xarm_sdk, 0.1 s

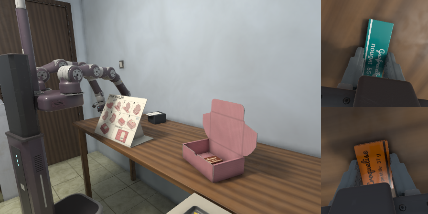R 630 -122 18, 23 -6 -97, -24 -97 0, 49. L 518 97 18, 2 -24 -97, -99 -13 1, 35. Base. Camera -561 -1227 446, 81 55 -20, 56 -83 -3
right.set_servo_cartesian([630.1, -121.7, 18.2, 180.0, -13.5, -13.9])
right.set_gripper_position(444)
left.set_servo_cartesian([518.4, 97.4, 17.9, 179.4, -14.0, -82.4])
left.set_gripper_position(314)
base.move(0.0, 0.0, 0.0)

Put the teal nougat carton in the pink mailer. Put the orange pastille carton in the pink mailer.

right.set_servo_cartesian([630.0, -121.8, 18.0, 180.0, -13.5, -13.9])
right.set_gripper_position(429)
left.set_servo_cartesian([518.2, 97.8, 39.8, 179.3, -14.0, -81.9])
left.set_gripper_position(295)
base.move(0.0, -0.1, 0.0)
